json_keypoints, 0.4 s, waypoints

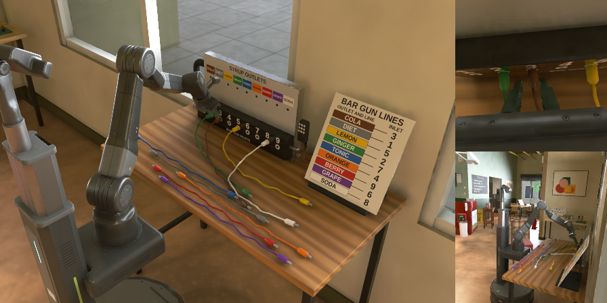R 697 162 82, 49 1 -87, 0 -100 -1, 27. Base. Camera -513 -1095 1061, 59 58 -56, 70 -72 0
{"arm": {"points": [638.0, 161.2, 186.5, 696.7, 185.6, 82.0, 696.8, 138.5, 81.7]}, "base": [0.0, 0.0, 0.000]}

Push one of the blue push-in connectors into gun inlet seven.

{"arm": {"points": [586.9, 179.9, 210.7, 638.9, 216.8, 106.4, 649.5, 170.9, 106.1]}, "base": [0.1, 0.0, 0.000]}
